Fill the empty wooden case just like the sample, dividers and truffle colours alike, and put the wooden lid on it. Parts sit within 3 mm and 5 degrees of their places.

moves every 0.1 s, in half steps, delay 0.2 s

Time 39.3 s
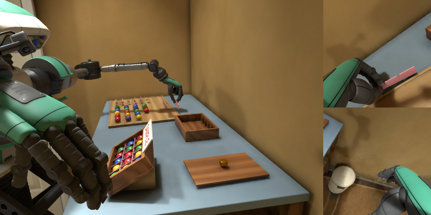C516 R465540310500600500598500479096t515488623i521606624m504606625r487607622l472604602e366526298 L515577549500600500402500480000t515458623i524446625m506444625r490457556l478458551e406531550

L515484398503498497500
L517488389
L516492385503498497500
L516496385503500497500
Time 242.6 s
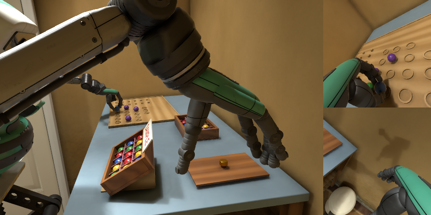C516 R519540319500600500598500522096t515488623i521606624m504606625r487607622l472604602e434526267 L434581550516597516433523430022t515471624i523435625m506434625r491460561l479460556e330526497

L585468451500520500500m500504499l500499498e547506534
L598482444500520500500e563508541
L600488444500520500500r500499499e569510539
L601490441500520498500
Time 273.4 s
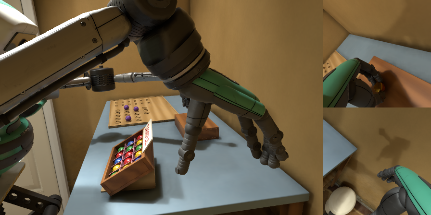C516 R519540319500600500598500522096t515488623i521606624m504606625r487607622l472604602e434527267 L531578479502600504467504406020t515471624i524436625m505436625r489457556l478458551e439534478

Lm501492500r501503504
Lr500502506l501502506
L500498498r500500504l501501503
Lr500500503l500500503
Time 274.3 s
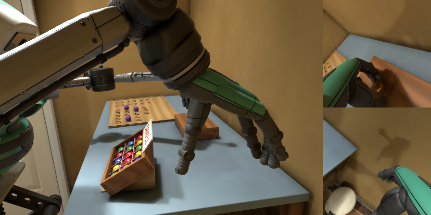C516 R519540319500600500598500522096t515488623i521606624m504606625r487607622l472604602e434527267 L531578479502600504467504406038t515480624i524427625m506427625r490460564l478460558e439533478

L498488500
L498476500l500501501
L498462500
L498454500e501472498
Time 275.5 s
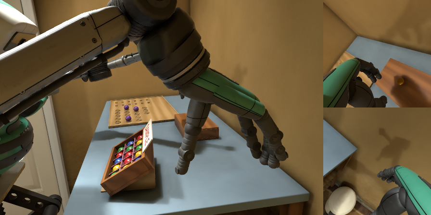C516 R519540319500600500598500522096t515488623i521606624m504606625r487607622l472604602e434526267 L518552476501600500467501406038t515480624i524427625m506427625r490460566l478461560e433523486

hold
L500500500
hold
hold
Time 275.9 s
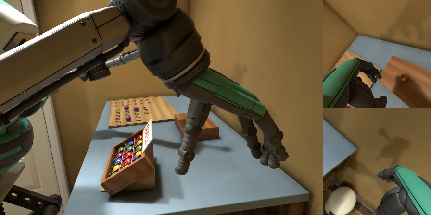C516 R519540319500600500598500522096t515488623i521606624m504606625r487607622l472604602e434526267 L516551475500600500467500406038t515480624i524427625m506427625r490460566l478461560e432523487

hold
hold
hold
hold
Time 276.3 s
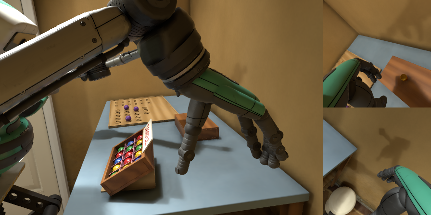C516 R519540319500600500598500522096t515488623i521606624m504606625r487607622l472604602e434526267 L516551475500600500467500406038t515480624i524427625m506427625r490460566l478461560e432523487

hold
hold
hold
hold
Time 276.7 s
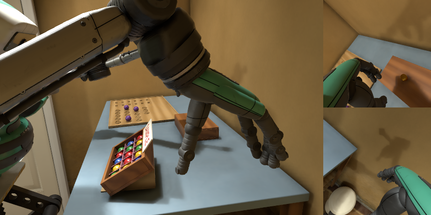C516 R519540319500600500598500522096t515488623i521606624m504606625r487607622l472604602e434526267 L516551475500600500467500406038t515480624i524427625m506427625r490460566l478461560e432523487

done
